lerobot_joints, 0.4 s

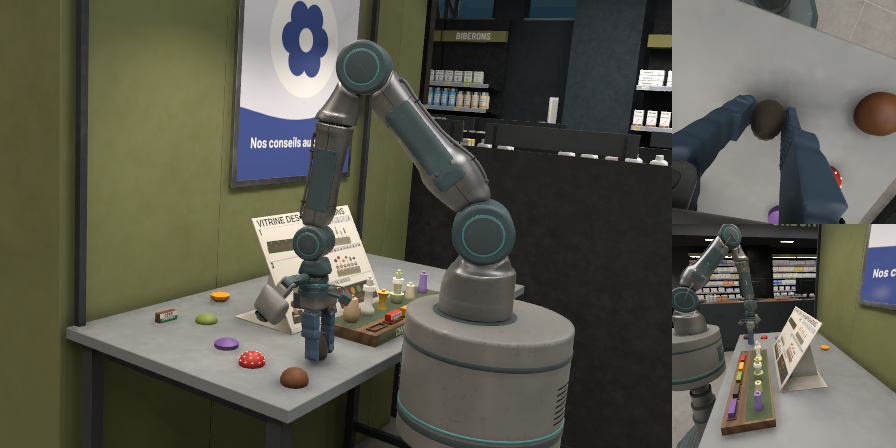R joints -17 35 138 8 10 15, 351 102 21, -7 1 -100, 12 99 0, 37. Torso joints 263. Base. Camera -337 1403 569, 44 -88 -17, -89 -46 7
{"j1.pos": -16.5, "j2.pos": 35.2, "j3.pos": 138.2, "j4.pos": 8.4, "j5.pos": 10.3, "j6.pos": 14.8, "grip.pos": 41, "t1.pos": 262.7, "forward.pos": 0.0, "left.pos": 0.0, "turn_left.pos": 0.0}

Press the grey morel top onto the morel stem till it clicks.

{"j1.pos": -7.9, "j2.pos": 24.9, "j3.pos": 143.1, "j4.pos": 3.5, "j5.pos": 15.8, "j6.pos": 11.1, "grip.pos": 30, "t1.pos": 262.9, "forward.pos": 0.0, "left.pos": 0.0, "turn_left.pos": 0.0}
